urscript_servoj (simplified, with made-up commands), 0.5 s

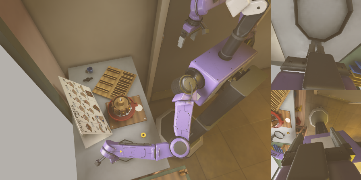R joints 156 14 78 106 5 -100 111, 259 40 432, 0 0 -100, 0 -100 0, 94. L joints 116 144 64 90 -82 -97 -118, 79 699 15, 0 0 -100, -99 17 0, 10. Torso joints 798. Base. Camera -128 718 1085, 40 -33 -86, -61 -79 2
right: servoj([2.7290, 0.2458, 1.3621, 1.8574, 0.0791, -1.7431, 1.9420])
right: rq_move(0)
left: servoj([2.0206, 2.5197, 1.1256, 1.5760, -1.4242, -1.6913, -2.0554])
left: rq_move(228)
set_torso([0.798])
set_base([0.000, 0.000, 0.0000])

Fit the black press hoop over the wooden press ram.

left: servoj([1.9207, 2.5015, 1.1739, 1.6146, -1.3503, -1.6859, -2.0321])
left: rq_move(255)
set_base([0.000, 0.000, -0.0001])
